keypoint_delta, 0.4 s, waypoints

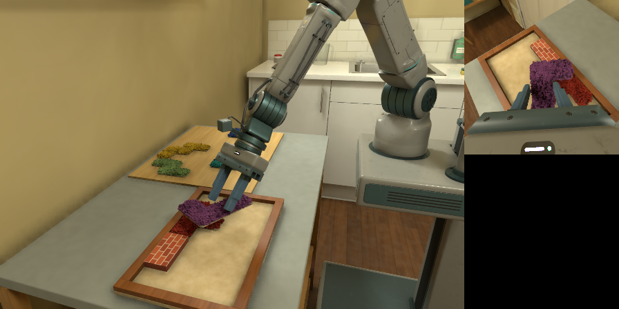R -31 377 635, -47 79 -39, -64 -1 77, 47. Base. Camera 469, -1 39 92, 100 2 0

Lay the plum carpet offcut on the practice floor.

R492502398563499488544500431 B500500500
